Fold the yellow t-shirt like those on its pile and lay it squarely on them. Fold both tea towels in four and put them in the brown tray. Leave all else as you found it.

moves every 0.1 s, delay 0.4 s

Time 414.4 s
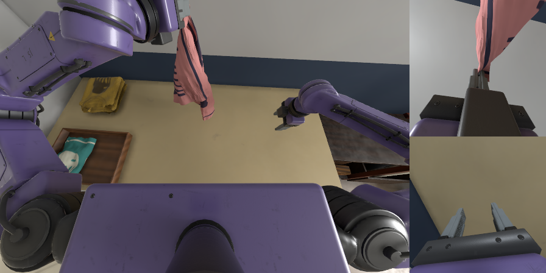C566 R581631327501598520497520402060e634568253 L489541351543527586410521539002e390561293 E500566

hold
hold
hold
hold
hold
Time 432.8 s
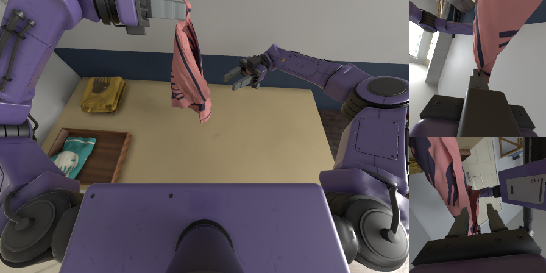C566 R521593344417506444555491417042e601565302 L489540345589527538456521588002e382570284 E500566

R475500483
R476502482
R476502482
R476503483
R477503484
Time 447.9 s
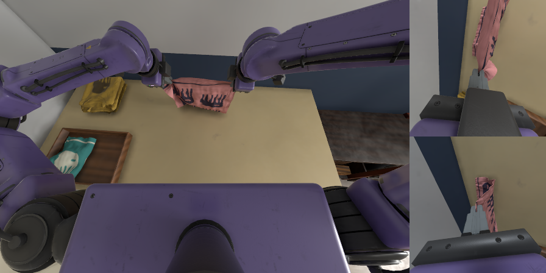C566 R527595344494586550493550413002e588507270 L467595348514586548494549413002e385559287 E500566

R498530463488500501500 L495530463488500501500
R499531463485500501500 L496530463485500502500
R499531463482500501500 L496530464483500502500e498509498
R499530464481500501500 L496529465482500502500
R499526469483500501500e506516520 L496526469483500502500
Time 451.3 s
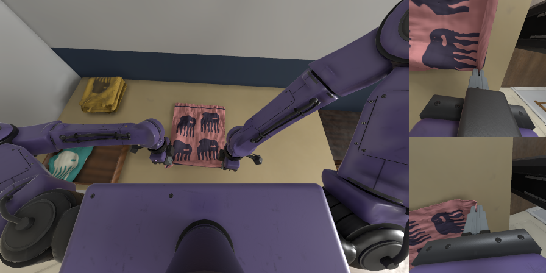C566 R522651279488598482491481402002e570525298 L462651285509598480491481402002e378577278 E500566

hold
hold
hold
L499500499
hold
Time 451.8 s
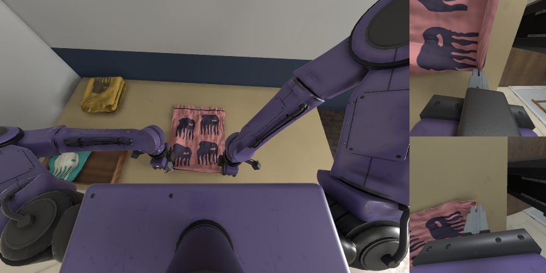C566 R522654276488597480491479403002e567527300 L462654281508597478491479403002e378578278 E500566

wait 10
R502494505 L499493506
R503487512 L500486514e500496502
R503479521 L501477524501499501500
R504475527500499499500 L501472530
R504472531 L501468534501499501500
R503471533501499499500 L501468536501499500500
R503472534 L501470538502500500500
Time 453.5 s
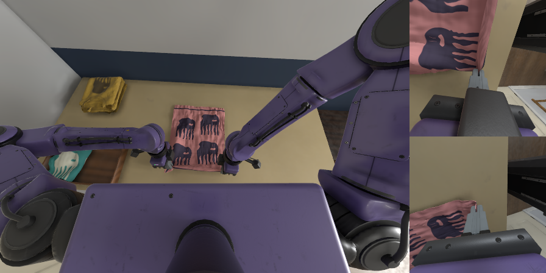C566 R522652278488597480491479403002e571527300 L462652283509597478491478403002e378578278 E500566

R503473536501499499500 L501472539502500500500e507489511
R503475538502499500500 L501475541502500500500
R503477539 L501477543502500500500
R504480540502500499500 L501481545503500500500
R503483541502500499500e506504500 L501484546
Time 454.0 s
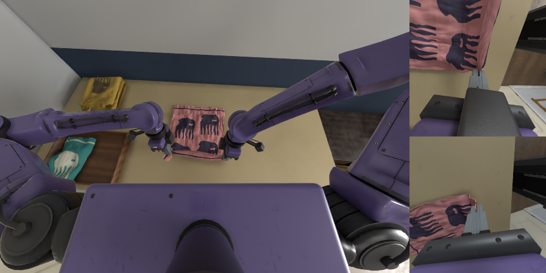C566 R523641290488598481492480402002e587526295 L462640297509597479492480402002e379572281 E500566

R503487543503500499500 L501490547
R503491544 L500495548502500500500e517501518
R504496544 L501501549501500501500e517504518
R504500544 L501506548
R503505544499500499500 L500511548500500501500
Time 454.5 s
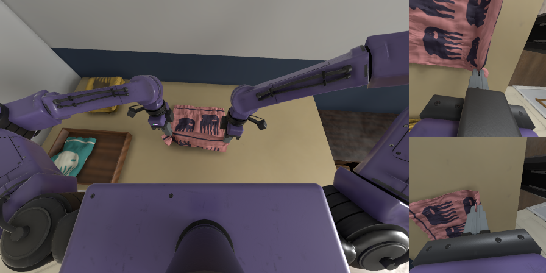C566 R523631307488598484492483402002e592527292 L463631315509598482492483402002e384567287 E500566

R503509544 L500515546499500500500
R503514543499500500500 L500520545e524512518
R503517542499500500500 L500523543e527515519
R504521540e488528519 L500527540500500501500e527517517
R504524539499500500500 L500530538499500501500e529517516
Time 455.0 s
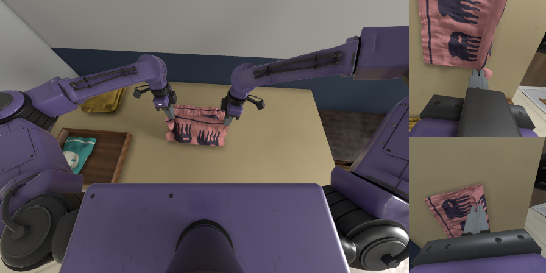C566 R524630326488598485492484402002e591531296 L464631335509598483492483402002e392568295 E500566

R504527536499500500500 L500533535e530519515
R503529534499500500500 L500534534499500501500e532520513
R503531532499500500500 L500537531
R503533530499500499500 L499537529499500501500
R503534528499500499500 L499534525
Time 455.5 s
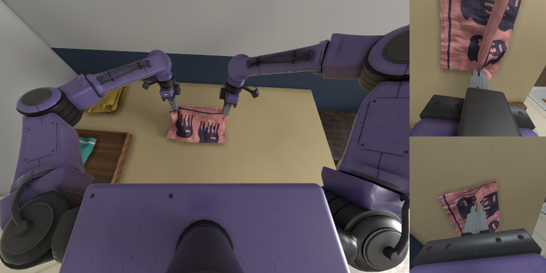C566 R525637344488598483492482402002e586542304 L465641353509598480492481402002e404574303 E500566

R503535526499500500500 L499528521
R503531523499500500500 L498522515500500501500
R503526519 L498516511
R502520514 L498510506
R501515510500500500500
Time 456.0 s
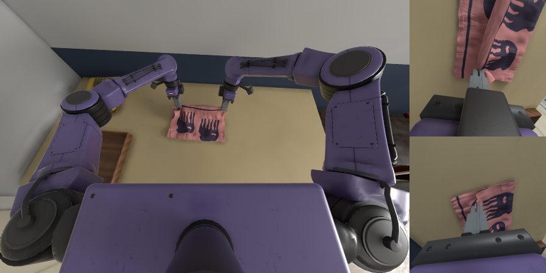C566 R526652358488597481492480402002e576559312 L466657367509597478492478403002e421584309 E500566

hold
hold
hold
hold
R501504501 L498503502
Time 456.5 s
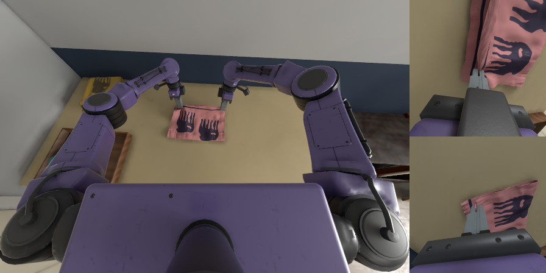C566 R526661365488597480492479403002e571568313 L466662371509597478492478403002e427586310 E500566

R501508503 L498507503
R501512504 L499511505
R501512505 L499513506
R501512505 L499513506
R501511504 L498511505
R501508502 L498507503
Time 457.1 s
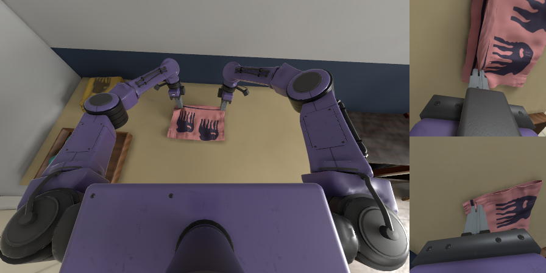C566 R526663366488597480492479403002e569570313 L465663371509597478493478403002e428587310 E500566

L498504502
hold
hold
hold
R501501501500500499510 L498500500500500501510
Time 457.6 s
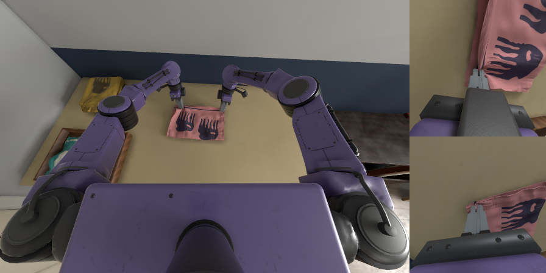C566 R526668368488597479492478403002e566575313 L465668373509597477492478403002e435590310 E500566

R501500501500500499508 L498500500500500501507
R500500500
R500499499500500500497
R500500499500500500508 L501500499500500500510
R500500500
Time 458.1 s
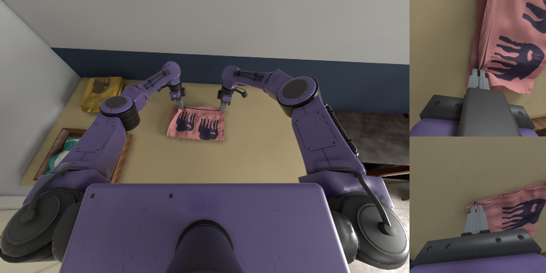C566 R526669368488597480492478403010e566575313 L465669374508597478493478403012e436590310 E500566

hold
hold
L499500501
R500499503502500500500 L497499503502500499500
R501499507503500500500 L495499506504500499500
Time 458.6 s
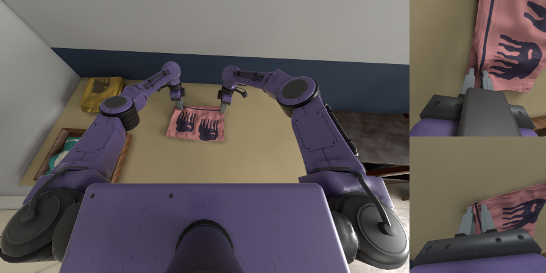C566 R526669368488597479492478403018e566575313 L465669374508597478493478403018e436590310 E500566

R501499510505500500500 L492499508505500499500
R500499511505500500500 L492500509505500500500
R501500511506499500500 L491500509505500500500
R501499511506500499500 L491499509506500500500
R502498511506500499500 L488497510506500499500
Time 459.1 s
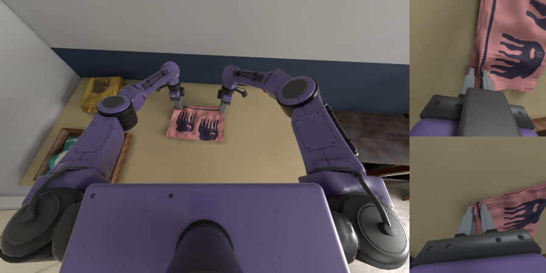C566 R526669370488598482492481402018e566575313 L464668375509598481492482402018e433589310 E500566

R501496512506500499500 L485496511507500499500
R501495513507500500500 L483495512507500499500e482499497
R501493512507500500504 L483494511506500500504
R503485506505500500500 L483485506505500500500
R506475500504500499504e516477500 L485475500504500500507
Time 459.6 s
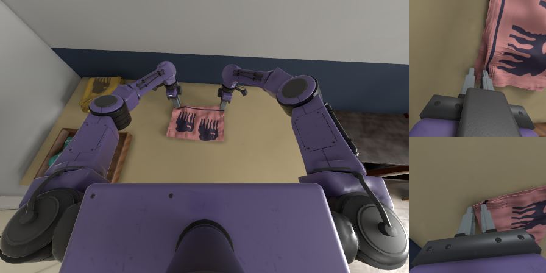C566 R527668374489599490492489401018e565574313 L460668379509599488492489401018e429588310 E500566

R508468495 L485467496
R508464494503500500504 L486465493502500500503
R508464494 L487465494502500500500
R508467494502500500500 L488467495e475486491
R506478496 L491477496501500499500
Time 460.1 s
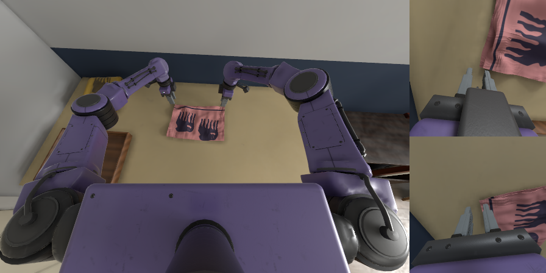C566 R529661377490600498492497400026e570567313 L452661381510599497492498400026e417584308 E500566

R503489498
hold
R500500500
hold
hold
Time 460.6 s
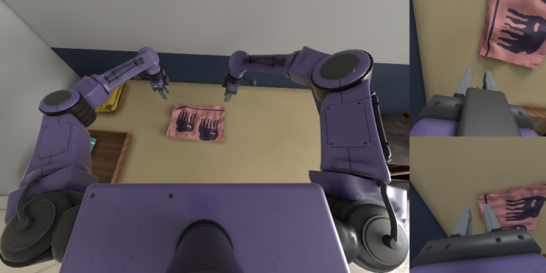C566 R531649375490599501492500400030e576556311 L448649380510600499492500400029e408579305 E500566

hold
R499501499500496500500 L505500495500496501500
R499503498501492499503 L511500490500492502503
R499505497501486498500 L519500483500487502500
R499505497501483498503 L524500479500484502500
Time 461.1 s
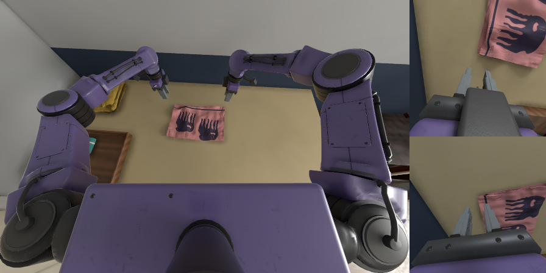C566 R531649375490600501492500400030e576556311 L447648379510599499492500400029e407578305 E500566

R499505496501481498500 L527501476499482502500
R499504497501480498500 L527501476499481503504
R499504497502480498500 L527500476499480503500e501494501
R499503497502480498504 L527499476499480503500e503495502
R499502496502480497500 L527499476499481502500
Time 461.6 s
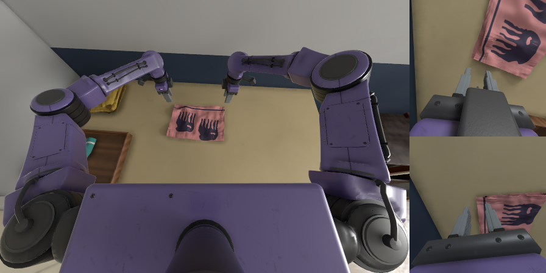C566 R531650374492600500508501400035e576557311 L454649374508600501508500400032e406577304 E500566

R499500497501480497500 L528499475499481502504
R499499497501480497500 L529498476500481503500
R498497498501480498504 L529497476500481503500
R499495497501480498500 L529497477500481503500e513492506
R499492498501480498500 L529496477499481502500
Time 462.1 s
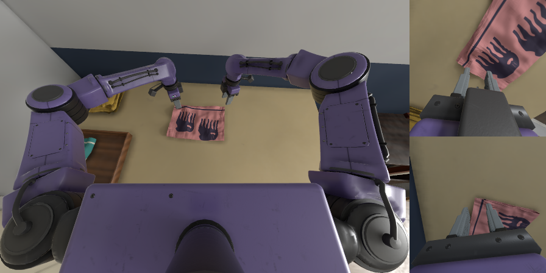C566 R530651373495600501538502407039e576558311 L466649364504600501536500407041e406574305 E500566

R500490498501480499500 L529496477499480502500
R499489499501480500500e508499498 L530494477500480501500
R500488499501480501500e510500498 L531494477500480501500
R499488498500480501500 L531494477500481500500
R499489498500480500500 L532495478500481500500
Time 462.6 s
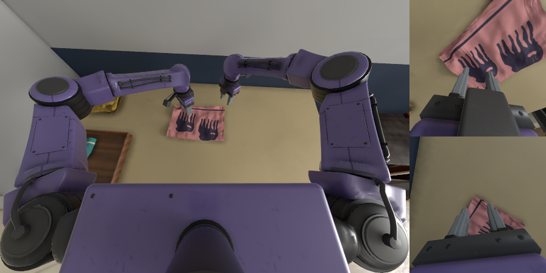C566 R530649372499600501566502425043e576557311 L479648352499600501563502423040e413569308 E500566

R499491498500480500500 L531496478500481500500e523492506
R498494499500480500500 L532498479500480501500e526495506
R498499499500480501500 L532500479500480501500
R498505498500480501500 L533503479500480500500
R498511497500480501500 L533506479500481500500
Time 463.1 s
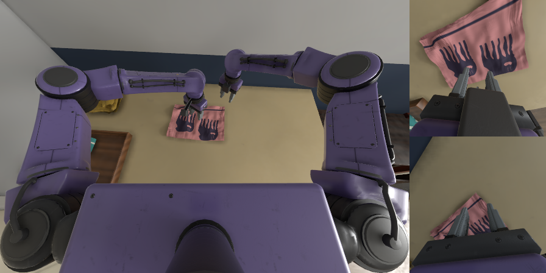C566 R529644371498600501585503448043e579557311 L493645343498600502583503444040e421564310 E500566

R497519496500480500500 L533510479500481500500
R496525496501481500500 L533514480500481500500e534504503
R496529497501484500500e498520502 L533519481501482500500e534509502
R497528497501489501500 L532523481501484500500e532512500
R497525498500494501500 L529524483501489500500e530513499
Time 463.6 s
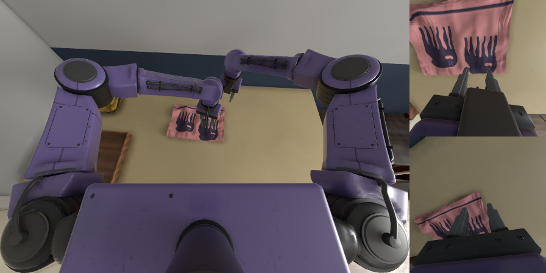C566 R529646370496600500596504473043e580558311 L506646335497600501595504468040e431562312 E500566

R498519498 L524521486e525515499
R499511499 L518517490e519513499
R499506499 L512514493e513510499
L507509496
hold
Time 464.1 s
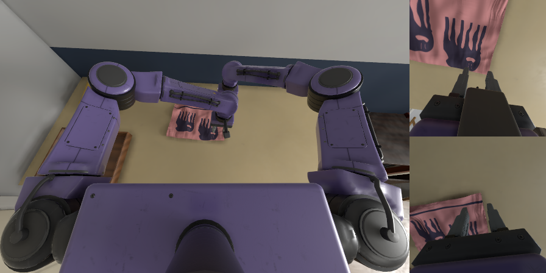C566 R527657369496600500600504492043e580566311 L519654327496600501600504491040e445565313 E500566

hold
hold
hold
R500511498 L500511500
R499522496 L501522500
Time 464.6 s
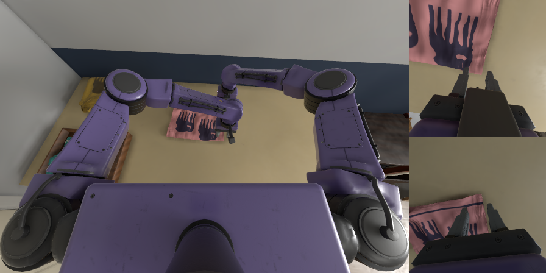C566 R527660369496600500600504492043e579568312 L524660324496600501600504492040e451569312 E500566

R499530496 L501529500
R499527498 L501526501
R500520500 L500520500e502514498
R500512500 L500513499
R500506500 L499507499
hold
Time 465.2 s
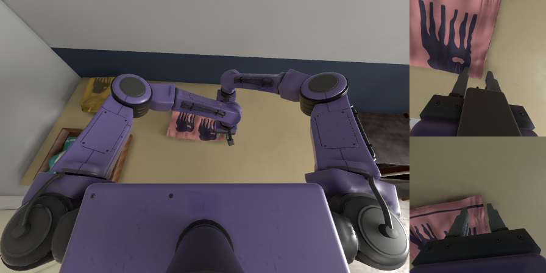C566 R527667368496600500600504492043e578571312 L524667325496600500600504492040e452572312 E500566

R499502500 L499503500
R498502500500500500495 L497503500499500501497
R497502500 L496503500
R496502500500500500491 L495503500500500501493
R496502500500500501500 L495503500500500502500
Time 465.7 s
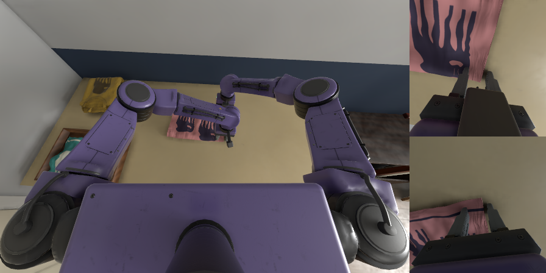C566 R527672368496600500600504492043e576575313 L524671325496600501600504492040e453577312 E500566

R496502500500500501496 L495503501500500502495
R496502500 L494503501
R497502500499500501495 L494503501500500502495
R496502500 L493503501
R496502501499500502495 L494503501500500502495
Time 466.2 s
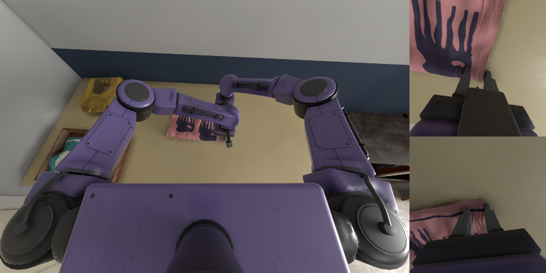C566 R525671368495600501599505492028e575575313 L523671325495600501600505492028e453577312 E500566

R496502501500500502500 L493503501500500503500
R496502501500500502495 L494503501500500503494
R495502500500500502500 L493503501500500503500
R495502500 L493503501
R496502500 L493503501500500502500
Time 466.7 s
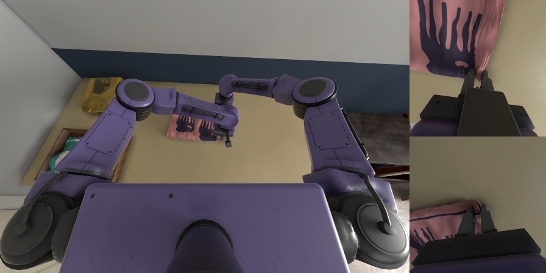C566 R524671368492600501599508492018e575575313 L522671325493600501599507492019e453576312 E500566

hold
R498502500500500500493 L495503501500500502493
R499502500500500500493 L496503501500500502493
R499502500500500500494 L497503501500500501495
R500502501499500500494 L497503501500500501495
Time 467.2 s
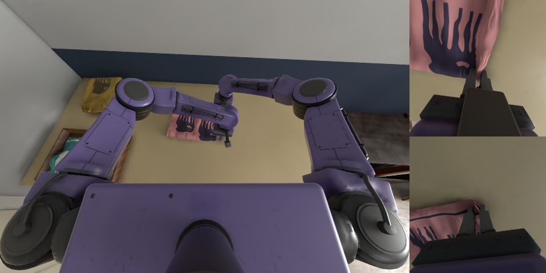C566 R522671368490600501599510492014e575576313 L520671325492600501599508492014e453575312 E500566

R500502500499500500494 L497503500500500501495
L497503500500500501495
hold
hold
hold
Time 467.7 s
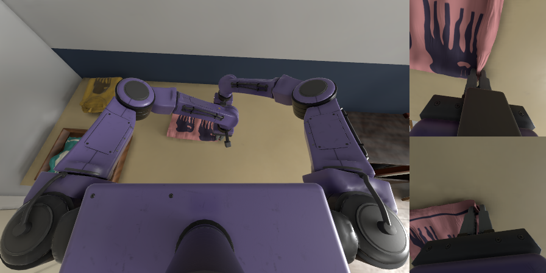C566 R522671369490600501599510492012e575576313 L520671325491600501599509492009e453575312 E500566

hold
R498495500e502500500 L496495501
R495487501 L494487501499501500500
R492476501500500499500 L491476501
R489468501 L489469500499500498500e479481504
R485465501500500498500e498485500 L485466500e475479503
R482466501500500498500 L482466501500500498500
R478469502499500497500e482485502 L479469503500500498500
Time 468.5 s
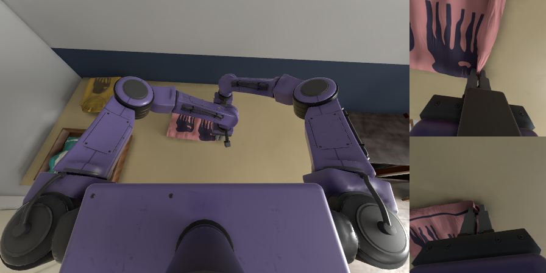C566 R522669368490600501599510492011e576575312 L519669325490600501599510492009e452573312 E500566

R476471503499500497500e475482503 L476471503499500497500
R472474503499500497500e473488502 L472475503499500497500
R469477503500500497500 L469478503499500497500
R466482503500500497500 L467483503500500497500e462489494
R466486503500500497500 L467486503e460492492
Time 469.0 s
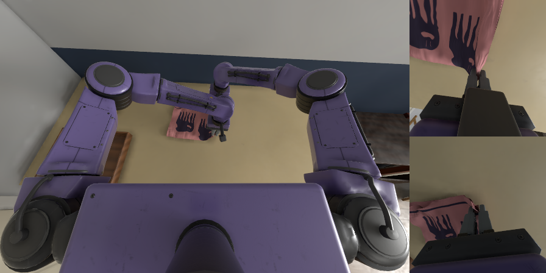C566 R514654369493600501599507492011e571566313 L511654326493600501599507492009e439562313 E500566

R469491503500500497500 L469490503499500498500
R473494503 L474493503499500498500
R480496502 L480496502
R486497502500500499500 L486498501500500499500
R492498501 L492499501
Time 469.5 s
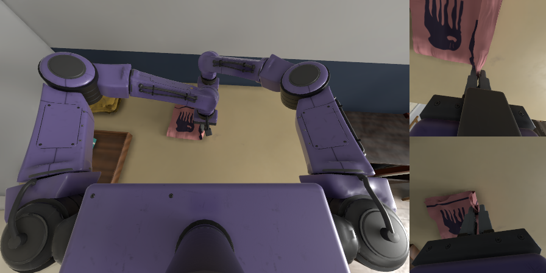C566 R502646370497600500600503492011e560565313 L500646327498600501600502492009e426558311 E500566

hold
hold
hold
hold
R501500500
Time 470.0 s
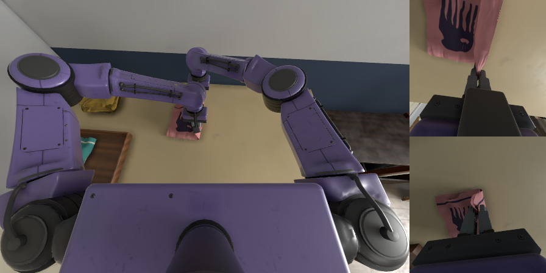C566 R494644371500600500600500492011e549567312 L491644328500600500600500492009e416556308 E500566

R502500500 L501500499 B500500502
R503500499 L502500499 B501500503
R503500499500501500500 B501500506
R504500499 L503500499500501500500 B501500507
R505500499 L504500499 B501500510
R507499498500502500500 L505500498 B501500511
R509500498 L506500499500502500500 B502500513
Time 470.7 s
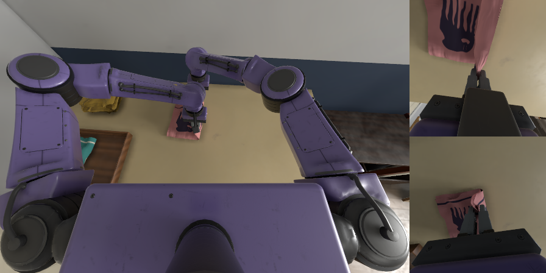C566 R494644371500600500600500492011e550567312 L491644328500600500600500491009e416556308 E500566

R512500498500503500500 L508500499 B502500514
R514500498 L510500498500503499500 B502500516
R516500498500503500500 L512500498500503499500e508504503 B502500517
R518499497500503500500 L513499497500504499500e508504503 B503500519
R519500496500504500500 L514499497500504500500e512505504 B503500520
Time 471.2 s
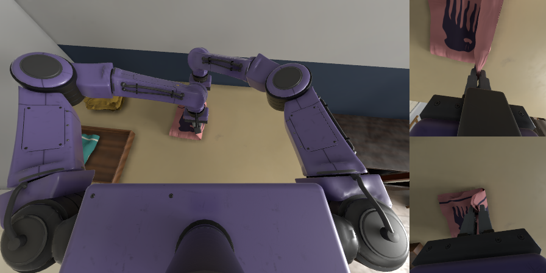C566 R497644370500600500599500489011e553565313 L493644327500600500599500490009e418556309 E500566

R521500496500504500500 L514500497500504500500 B503500521
R523500496500505500500 L516500497500504500500 B503500522
R524500495500505500500 L517500496500505500500 B503500523
R525500494499505500500 L518500495500505500500 B503500524
R526500494500505500500 L518500494500505500500 B504500525
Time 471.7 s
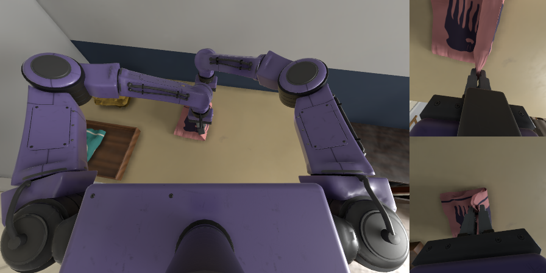C566 R503644369500600500599500485011e560562313 L498644326500600500599500485009e422557310 E500566

R528500493500505500500e527494496 L519500495500505499500 B504500526
R529500493500506499500 L520500495500506499500 B504500526
R529499492499506500500 L521500494500506500500 B503500526
R529499491499506499500 L521499493500506500500e517504502 B504500526
R530500490500506500500 L521500492500506500500e518506502 B504500526
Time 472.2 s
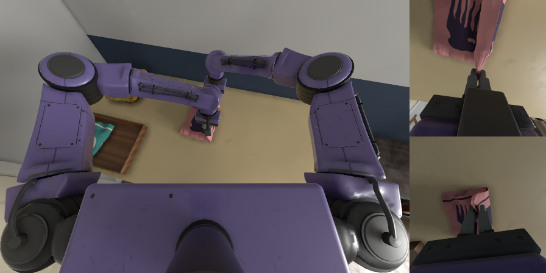C566 R515644367500600500597500478011e571558313 L506644325500600500597500478009e429558311 E500566

R530500490500506500500 L521500493500506499500e518507502 B504500526
R530501490500506500500 L521500493500506500500e518505501 B503500526
R529500489500506500500 L521500492500506500500 B503500527
R529500488500506500500 L520500491500506500500 B504500526
R528499488500506500500 L520499491500506499500 B504500525
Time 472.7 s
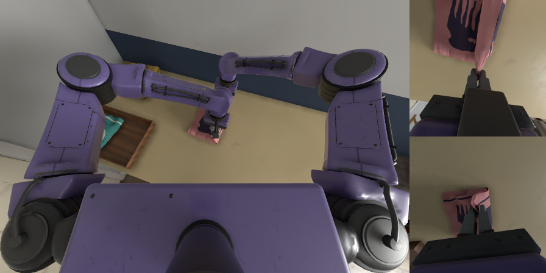C566 R527644363500600500595500469011e582554310 L515644322500600500595500469009e437560312 E500566

R529500488499506499500e524497488 L520500492500506499500 B504500524
R527500488499506500500 L520500492500506500500 B503500523
R527499488499506500500 L518500491500505500500 B503500522
R526499488500506500500 L518500490500505500500 B503500521
R524500487500505499500 L517500491500505499500e515504498 B503500520
